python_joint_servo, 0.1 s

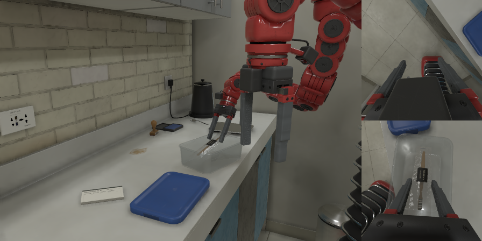R joints 49 6 29 31 94 -32 146, 445 -380 96, 46 24 -86, 45 -90 -1, 48. L joints 56 35 -32 6 15 -40 19, 647 227 290, 0 0 -100, 10 -99 0, 80. Torso joints 795. Camera 933 641 463, -31 -92 -25, -95 32 -1
right.servo_j([0.858, 0.102, 0.513, 0.543, 1.642, -0.565, 2.552])
right.gripper.move(0.048)
left.servo_j([0.981, 0.608, -0.551, 0.103, 0.262, -0.695, 0.339])
left.gripper.move(0.080)
torso.move(0.795)

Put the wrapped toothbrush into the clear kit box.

right.servo_j([0.798, 0.068, 0.516, 0.525, 1.558, -0.534, 2.474])
right.gripper.move(0.039)
left.servo_j([0.980, 0.609, -0.549, 0.103, 0.265, -0.695, 0.339])
